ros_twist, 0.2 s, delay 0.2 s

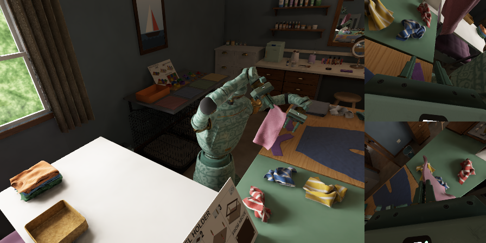R 513 -14 408, 74 14 -65, 0 -98 -21, 4. L 469 232 164, 20 -81 -56, -85 -42 31, 47. Base. Camera 1205 -896 920, -78 39 -49, 48 88 -6

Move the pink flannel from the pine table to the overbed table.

right_twist: {linear: {x: -0.001, y: -0.002, z: 0.000}, angular: {x: 0.00, y: 0.00, z: 0.00}}
right_gripper: {position: 0.003}
left_twist: {linear: {x: 0.000, y: 0.000, z: 0.000}, angular: {x: 0.00, y: 0.00, z: 0.00}}
left_gripper: {position: 0.047}
cmd_vel: {linear: {x: -0.029, y: -0.090}, angular: {z: -0.23}}
